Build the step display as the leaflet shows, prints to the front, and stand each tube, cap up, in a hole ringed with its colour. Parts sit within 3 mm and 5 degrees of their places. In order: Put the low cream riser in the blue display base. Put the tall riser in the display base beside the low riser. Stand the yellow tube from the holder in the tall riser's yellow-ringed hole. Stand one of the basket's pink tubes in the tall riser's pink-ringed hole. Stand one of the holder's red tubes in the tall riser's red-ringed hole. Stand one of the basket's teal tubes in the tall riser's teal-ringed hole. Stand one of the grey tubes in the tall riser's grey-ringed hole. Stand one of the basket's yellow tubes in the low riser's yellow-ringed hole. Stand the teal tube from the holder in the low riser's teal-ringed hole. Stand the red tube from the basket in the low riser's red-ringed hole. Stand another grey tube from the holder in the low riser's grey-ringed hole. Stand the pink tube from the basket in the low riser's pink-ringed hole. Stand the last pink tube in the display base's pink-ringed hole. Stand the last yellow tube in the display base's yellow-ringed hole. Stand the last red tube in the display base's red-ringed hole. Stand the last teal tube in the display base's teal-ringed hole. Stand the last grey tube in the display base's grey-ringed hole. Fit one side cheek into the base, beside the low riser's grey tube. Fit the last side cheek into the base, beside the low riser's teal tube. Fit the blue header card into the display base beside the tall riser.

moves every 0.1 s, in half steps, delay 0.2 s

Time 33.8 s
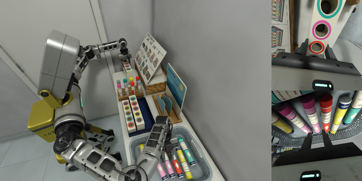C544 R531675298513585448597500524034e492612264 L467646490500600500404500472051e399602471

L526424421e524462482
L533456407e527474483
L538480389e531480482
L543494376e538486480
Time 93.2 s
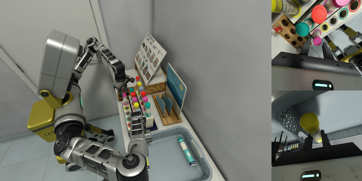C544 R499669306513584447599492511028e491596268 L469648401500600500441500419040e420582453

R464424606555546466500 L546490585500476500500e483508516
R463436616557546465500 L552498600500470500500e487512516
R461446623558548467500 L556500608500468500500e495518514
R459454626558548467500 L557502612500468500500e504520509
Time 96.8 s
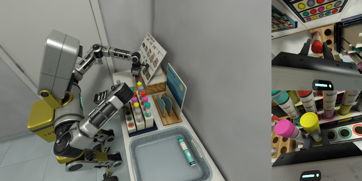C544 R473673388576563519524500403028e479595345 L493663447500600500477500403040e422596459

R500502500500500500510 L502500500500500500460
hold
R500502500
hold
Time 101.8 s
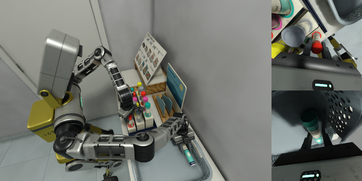C544 R561688312521584450597490524034e500616294 L480662352500600499441499419030e446581411

R500500500
hold
hold
R500498500 L500496500
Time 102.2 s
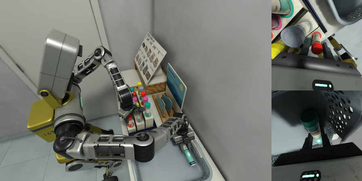C544 R561688312521584450597490524028e500616294 L480662352500600499441500419040e446581411

R500486500 L500474500
R500466500 L500450502
R497442503 L500444500
R487422507503502497500 L499450502
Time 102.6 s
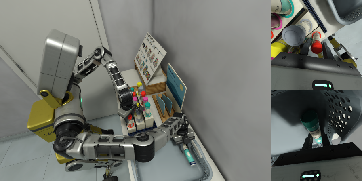C544 R561686311521584450597490524028e500614293 L480658352500600499441499419040e445579412

R466408519513510493500 L496456516
R439404529521520486500e483438447 L488462536500504500500e477480531
R418412543532528480500e476442438 L478476567500510502500e467482560
R405424550540536478500e473458434 L469488598500516500500e458490587
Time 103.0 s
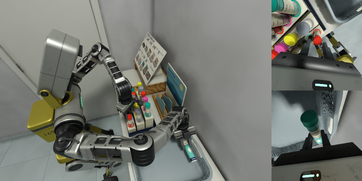C544 R556669314523586455597484518028e498603284 L479648355500600499441500419040e441575416

R398434554543538475500e472470439 L463496618500522500500e447500604
R393440558545538474500e475476449 L461500623502526500500e438508606
R391444558545538474500e478478462 L459500626502526500500e429516604
R391448558546540476500e482476478 L460500628500526500500e421522598
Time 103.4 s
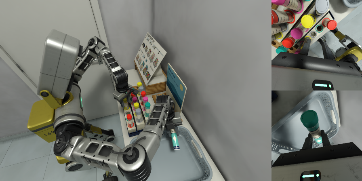C544 R535653325531592474593465486028e492595271 L472645377500600499430499428040e430574438

R391448558545540474500e486472493 L460502629500526502500e414530592
R391448558545538474500e490466511 L460502628502526501500e409536580
R391448558545538474500e494456532 L461500627502528500500e404540571
R389448559545538474500e494444557 L461502625502526500500e403544559
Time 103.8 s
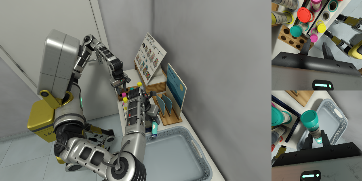C544 R512641338546589495575458448028e489589269 L464646404500600499418499443040e411581458

R389452560545538474500e490430583 L463506616502518501500e415544546
R391460560545536474500e478422611 L467508601502512501500e428540532
R399474558542534477500e466424628 L479508571
R410490553536530481500e444426629 L488508544
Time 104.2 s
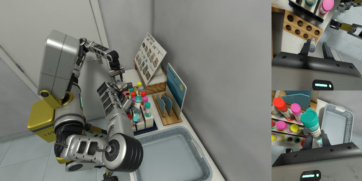C544 R488630350563577508548468418028e486574286 L456646430500600499410500457040e392590469

R439514544531524484500e437440610 L497506521
R467538533525520485500e452470596 L500502506
R499564523525522485500
R524586513525522485500
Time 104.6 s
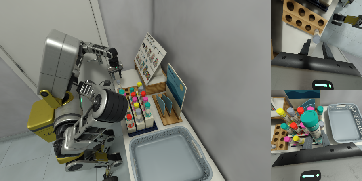C544 R472630361576564511526486404028e475562311 L453648438500600500409500459040e388593470

R531598509518514489500
R527596508511508495500
R516572504
R506546500
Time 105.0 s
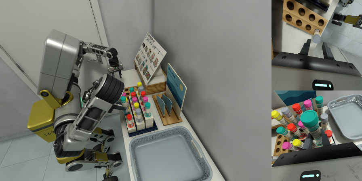C544 R477648364583555509512499401028e475571330 L453648438500600500409500459040e388593470

R502522500
hold
hold
hold
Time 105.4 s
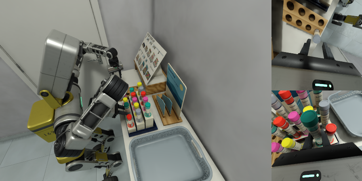C544 R478657364583554510511500401028e476575334 L453648438500600500409500459040e388593470

hold
R500510502 L500510500
R501522504e494510518 L499522502
R500526502 L499536502
R498528500 L499546502
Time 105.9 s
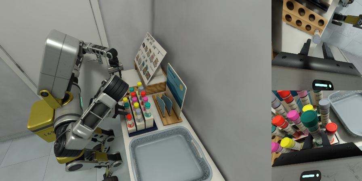C544 R478659364583555509511500401028e476577336 L453650438500600500409500459040e388594470

R500542500e507540527 L500548500
R500552500e521564526 L500546500
R500546500e523562517 L500536500
R500532500e516544508 L500522500
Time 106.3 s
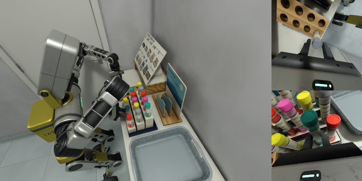C544 R478668365583554509511500401028e478585341 L453660439500600500409500459040e389597471

R500516500e507522504 L500510500
Re502508501
hold
R500502500500500500500
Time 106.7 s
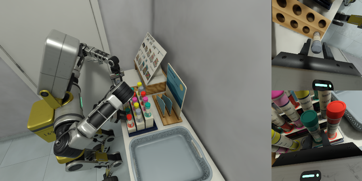C544 R478672365584554509511500401028e480591342 L453663439500600500409500459040e390598472

hold
R500502500500500500510 L500500500500500500460
hold
hold
hold
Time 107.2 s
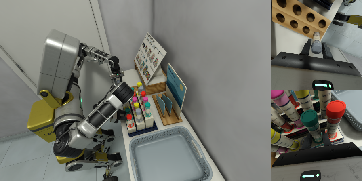C544 R478673365584554509511500401038e480591342 L453663439500600500409500459031e390598472

R496500499500500506500
R470500495496500534500
R447498493494500557500
R460496496496500542500
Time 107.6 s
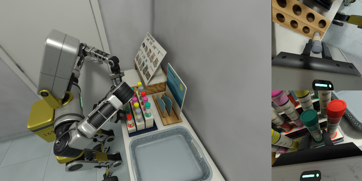C544 R476673364577563509511500401038e482590338 L453663439500600500409500459031e390598472

R484496500498498517500 L500498500
R481488499499500511500 L500490502
R472472497499502513500 L500480500
R476440496501512514500 L500462500
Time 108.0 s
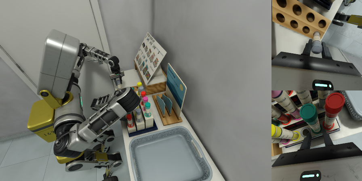C544 R469671364562578507511500401038e487588329 L453662439500600500409500459031e390598472

R487412497505522513500e497450447 L500446500
R500398498512534514500 L501428498500496500500
R511396501514542515500 L500414494500492500500e497466488
R534406512512546516500 L502406483500488500500e501458485
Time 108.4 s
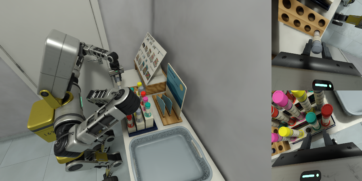C544 R466654363555584502496506400038e486579319 L453651439500600500409500458031e388595471

R559418522513546517500 L503404472500486500500e512454481
R584432533515550519500 L506412457500484502500e521450476
R600448539515552519500 L508422442500484502500e528448470
R607462541515552519500 L511438427500484500500e534448465
